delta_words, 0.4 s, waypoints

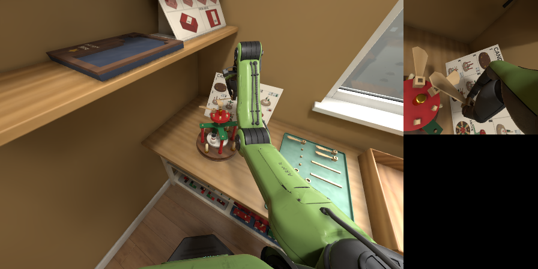R 149 348 571, 22 97 -6, -27 12 95, 6, tips 15 32 124, 15 61 126, 7 44 68, -10 41 60. Base. Camera 642, 0 73 68, 100 0 0

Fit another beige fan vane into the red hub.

R left 1 up 1 near 1 tipaway 0 close 6t501505499i501495499m500500500r500500500 B423494585
